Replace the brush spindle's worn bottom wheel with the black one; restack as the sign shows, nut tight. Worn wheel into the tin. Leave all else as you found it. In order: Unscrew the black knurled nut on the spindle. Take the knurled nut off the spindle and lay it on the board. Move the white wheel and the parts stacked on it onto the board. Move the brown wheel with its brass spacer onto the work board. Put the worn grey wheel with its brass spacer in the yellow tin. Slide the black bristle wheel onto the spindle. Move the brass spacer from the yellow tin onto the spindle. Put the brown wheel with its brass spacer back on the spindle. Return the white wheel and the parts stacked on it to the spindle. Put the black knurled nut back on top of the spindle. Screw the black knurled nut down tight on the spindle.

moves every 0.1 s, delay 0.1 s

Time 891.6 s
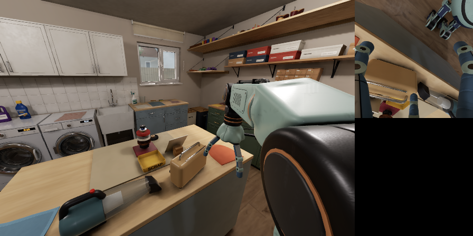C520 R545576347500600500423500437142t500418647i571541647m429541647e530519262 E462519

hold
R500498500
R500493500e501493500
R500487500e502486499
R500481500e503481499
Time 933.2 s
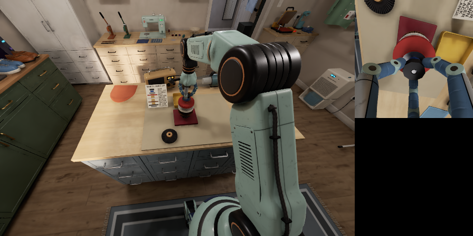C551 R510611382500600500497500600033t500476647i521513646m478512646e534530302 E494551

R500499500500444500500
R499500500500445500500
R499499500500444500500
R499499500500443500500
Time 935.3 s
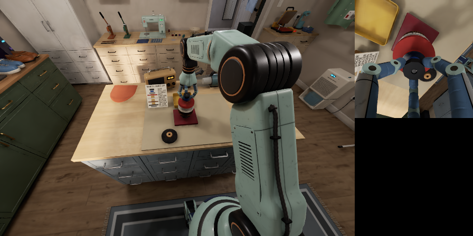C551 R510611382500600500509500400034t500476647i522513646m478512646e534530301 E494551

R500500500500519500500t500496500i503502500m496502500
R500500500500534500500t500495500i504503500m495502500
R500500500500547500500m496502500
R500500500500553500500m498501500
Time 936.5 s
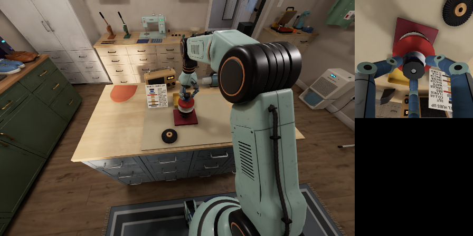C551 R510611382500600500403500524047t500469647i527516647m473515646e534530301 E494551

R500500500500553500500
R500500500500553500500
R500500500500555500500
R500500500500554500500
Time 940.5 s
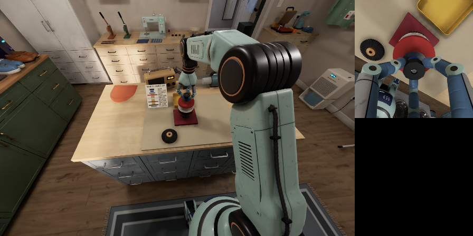C551 R510611382500600500594500535034t500476647i522513647m478512647e534530301 E494551

R500499500500445500500
R500499500500445500500
R500499500499444500500
R500499501499443500500
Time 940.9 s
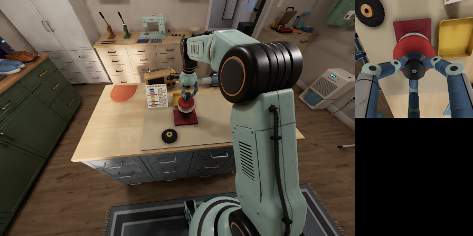C551 R510611382500600500528500596033t500476647i521513647m478512647e534530301 E494551

R500499501500445500500
R500499500500445500500
R500499500500444500500
R499499500500444500500
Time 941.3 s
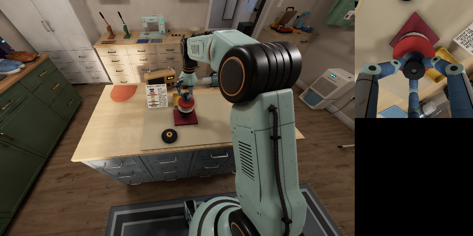C551 R510611382500600500457500590033t500476647i522512646m478512646e534530301 E494551

R499499500500444500500
R499499500500444500500
R500499500500443500500
R500499500500445500500
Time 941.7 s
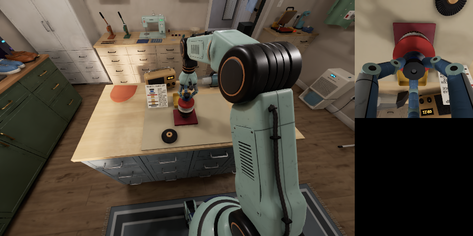C551 R510611382500600500402500518033t500476647i522512646m478512646e534530301 E494551

R499499500500445500500
R499499500500445500500
R499499500500444500500
R500499500500444500500
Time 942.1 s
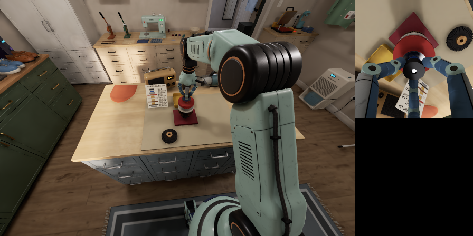C551 R510610382500600500420500440033t500476647i522512646m479512646e534530301 E494551

R500499500500444500500
R500499500500443500500
R500499500500448500500
R500499499500468500500
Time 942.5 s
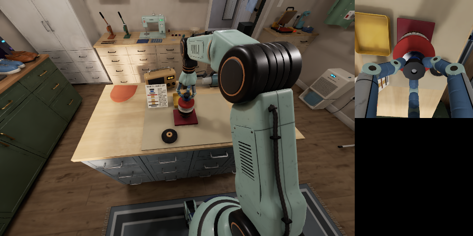C551 R510610383500600500481500402033t500476647i522512646m479512646e534530301 E494551

hold
R500499500500498500500
hold
hold
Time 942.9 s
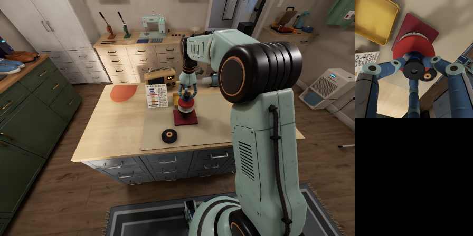C551 R510610382500600500510500401033t500476647i522512646m479512646e534530301 E494551

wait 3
R500498499
Ri487490494m514492494
hold
hold
R500499500500501500500t500506498i493495497m507496497
R500499500500503500500t500501500i499500500m500501500
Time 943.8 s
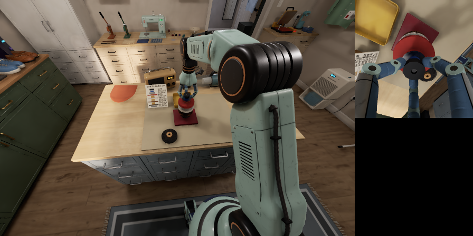C551 R510610382500600500509500400034t500476647i522512647m478512646e534530301 E494551

R500499499500510500500t500498500i502501500m498501500
R500499499500519500500t500496500i503502500m497502500
R500499500500534500500t500495499i504503499m495502499
R500500500500548500500t500495500m496502500
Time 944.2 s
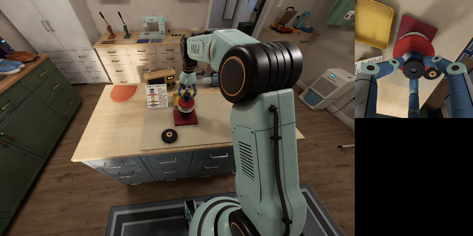C551 R510610382500600500479500402042t500471647i525514647m475514646e534530301 E494551

R500500500500552500500t500497500i502502500m498501500
R500500500500554500500t500499500
R500500500500555500500
R500500500500555500500
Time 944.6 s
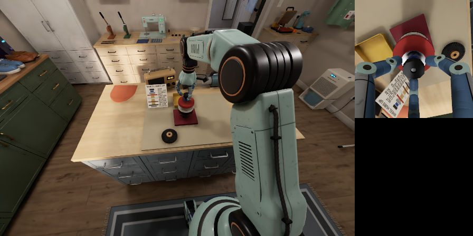C551 R510610382500600500422500438047t500468647i527516647m473515646e534530301 E494551

R500500500500554500500
R500500500500553500500
R500500500500554500500
R500500500500553500500
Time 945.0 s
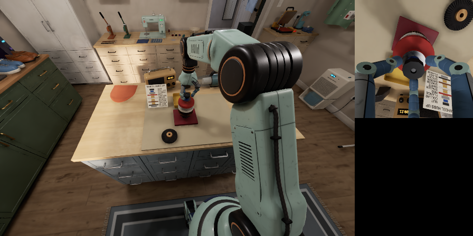C551 R510610382500600500401500514047t500468647i527516647m473515646e534530301 E494551

R500500500500555500500
R500500500500555500500
R500500500500553500500
R500500500500553500500
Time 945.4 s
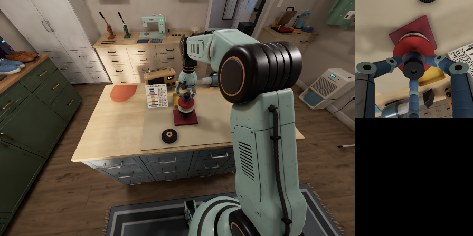C551 R510610382500600500442500581047t500468647i527516647m473515646e534530301 E494551

R500500500500554500500
R500500500500554500500
R500500500500554500500
R500500500500555500500
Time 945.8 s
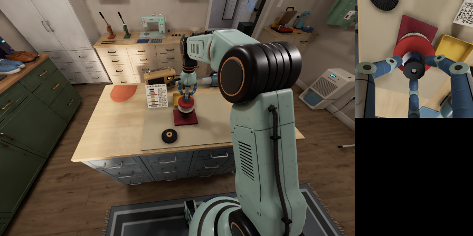C551 R510610382500600500519500598047t500468647i527516647m473515646e534530301 E494551

R500500500501553500500
R500500500501553500500
R500500500500553500500
R500500500500554500500
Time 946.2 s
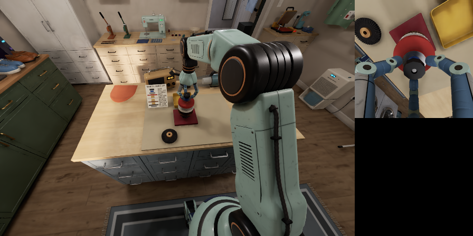C551 R510610382500600500584500554047t500468647i527516647m473515646e534530301 E494551

R500500500500554500500
R500500500500553500500
R500500500500553500500
R500500500500554500500
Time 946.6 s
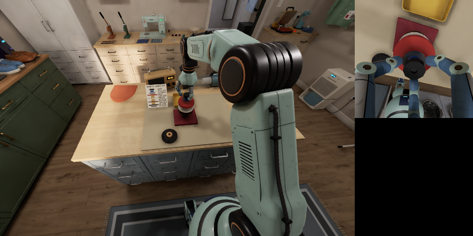C551 R510610382500600500597500477047t500468647i527516647m473515646e534530301 E494551

R500500500500555500500
R500500500500551500500
R500500500500532500500
hold
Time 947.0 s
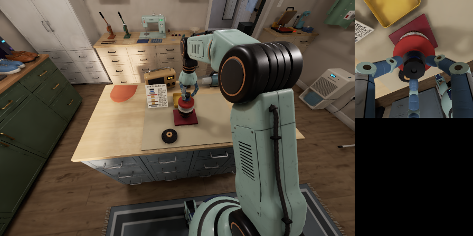C551 R510610382500600500556500417047t500468647i527516647m473515646e534530301 E494551

hold
R500500500500500499500
hold
R500500500500500500500
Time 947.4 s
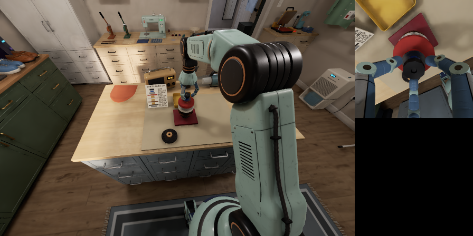C551 R510610382500600500552500415047t500468647i527516647m473515646e534530301 E494551

Rt500505500i496497500m504498500
hold
Rt500505500i495497500m504498500
Rt500505500i495498500m504498500
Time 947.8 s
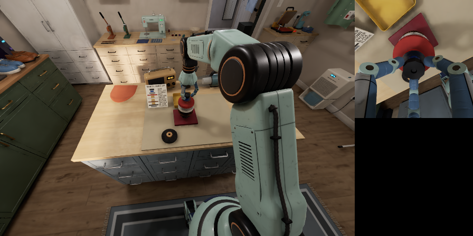C551 R510610382500600500552500415038t500473647i524513647m477513646e534530301 E494551

Rt500502500i495498500m504498500
Ri498499499m501499499
Rt500505498i493496497m506496498
Rt500510496i488493494m511494495
R500500500500496500500t500512495i485492493m514492494
R500500500500477500500
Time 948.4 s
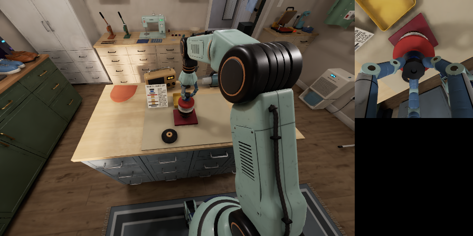C551 R510610382500600500554500416034t500475646i522513646m479512646e534530301 E494551

R500499500500457500500
R500499500500446500500i487491494
R500499500500444500500
R500499500500444500500
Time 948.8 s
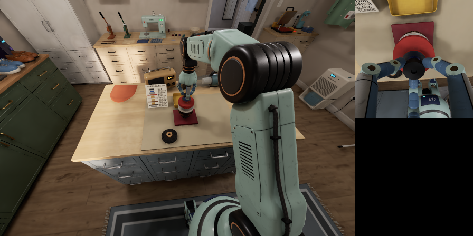C551 R510610382500600500593500464034t500475646i521513646m478512646e534530301 E494551

R500499500500445500500
R500499500500445500500
R500499500500445500500
R500499500500444500500
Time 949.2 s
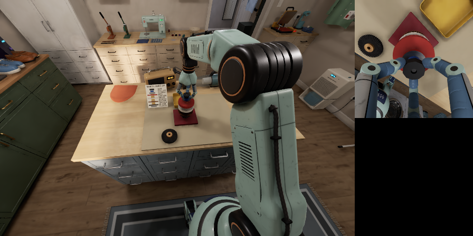C551 R510610382500600500585500553034t500475646i521513646m478512646e534530301 E494551

R500499500499444500500i488490494m514494494
R500499500499443500500
R500499500500445501500
R500499500500445501500
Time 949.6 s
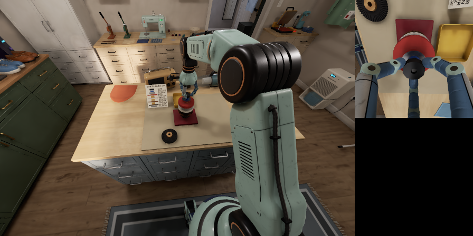C551 R510610382500600500528500596034t500475646i521512646m478512646e534530301 E494551

R500499500500443500500
R499499500500443500500
R500499499500445500500
R500499500500444500500
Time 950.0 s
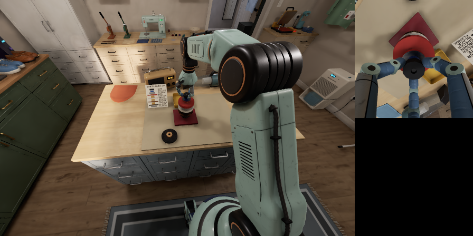C551 R510610382500600500440500580034t500475646i522512646m479512646e534530301 E494551

R500499500500443500500
R500499500500445500500
R500499500500445500500
R500499499500445500500
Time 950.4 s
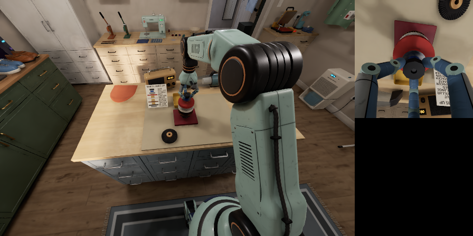C551 R510610382500600500400500509034t500475646i522512646m479512646e534530301 E494551

R500499499500444500500
R500499500500443500500
R500499500500444500500
R500499500500445500500
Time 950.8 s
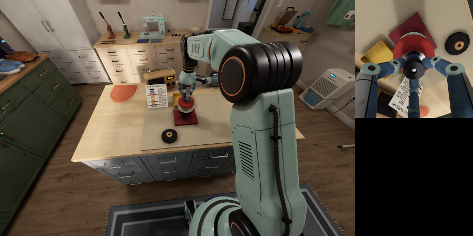C551 R510610382500600500420500440034t500475646i522512646m479512646e534530301 E494551

R500499500500444500500
R500499500500445500500
R500499500500448500500
R500499500500468500500
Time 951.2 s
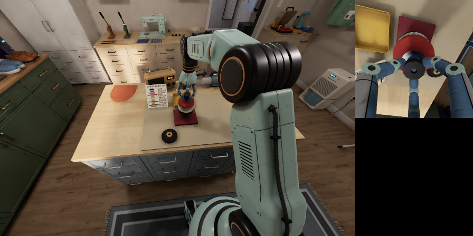C551 R510610382500600500490500400034t500475646i522512646m479512646e534530301 E494551

R500499500500488500500
hold
hold
R500499500500501500500t500508497i491493496m510495496
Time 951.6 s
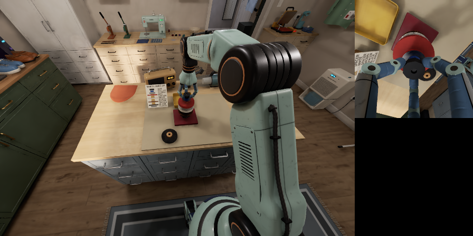C551 R510610382500600500510500400034t500475646i522512646m479512646e534530301 E494551

R500499500500503500500t500503499i497498499m504498499
R500500500500510500500t500499500i501501500m499500500
R500500500500520500500t500497500i502502500m497501500
R500500500500534500500t500495500i503502500m496502500
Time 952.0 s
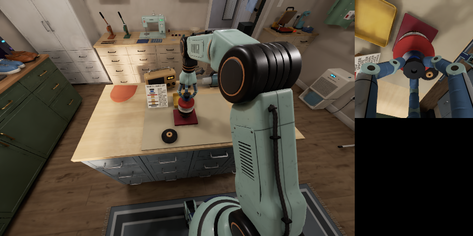C551 R510610382500600500499500400037t500474647i524513647m478514647e534530301 E494551

R500500500500546500500
R500500499500552500500t500498500
R500500499500553500500i501501500m498501500
R500500500500553499500
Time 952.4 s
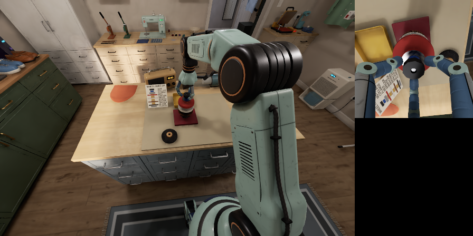C551 R510610382500600500436500423044t500470647i526515647m474515647e534530301 E494551

R500500500500553499500t500499500
R500500500500553500500
R500500500500552500500
R500500500500553500500
